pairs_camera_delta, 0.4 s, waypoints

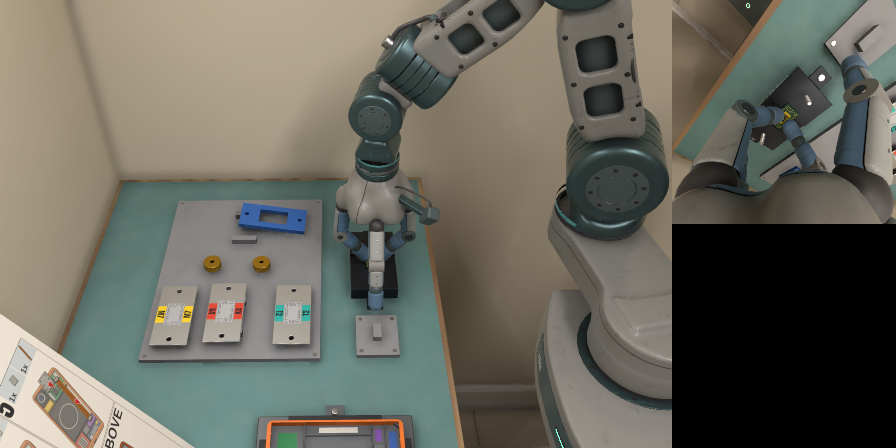R 57 43 1018, 0 74 68, -100 0 0, 6, tips 0 -13 156, 98 0 155, 0 11 155, -98 0 155. Base. Camera 761, -1 -74 -68

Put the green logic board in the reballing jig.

position x=+0 y=+1 z=+1 grip=-1 thumb thumb_x=+0 thumb_y=-3 thumb_z=+0 index index_x=+7 index_y=+0 index_z=-3 middle middle_x=+0 middle_y=+2 middle_z=+0 ring ring_x=-7 ring_y=+0 ring_z=-3 | base forward=+0 left=+0 turn_left=+0.0
